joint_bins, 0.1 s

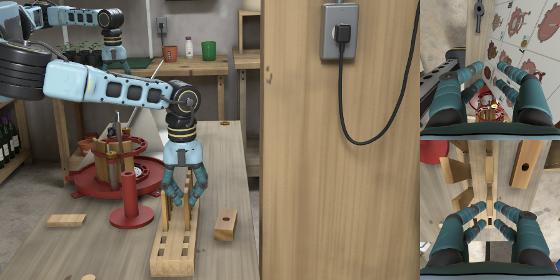R joints 85 65 -102 84 89 -73 31, 498 -403 131, 1 0 -100, 98 -20 1, 11, tips 19 -13 131, 19 14 131, -19 14 131, -19 -14 131. L joints 118 88 -119 128 90 -89 -141, 362 338 231, 0 0 -100, 100 -1 0, 21, tips 18 19 131, 19 -18 131, -19 -19 131, -19 19 131. Torso joints 747. Base. Camera 387 -1365 596, 16 93 -33, 98 -18 -3

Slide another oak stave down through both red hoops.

128 128 128 128 128 128 128 0 128 130 128 128 126 128 128 127 128 128 129 128 128 128 128 128 128 128 128 50 128 128 128 128 128 128 128 128 128 128 128 128 128 128 128 128
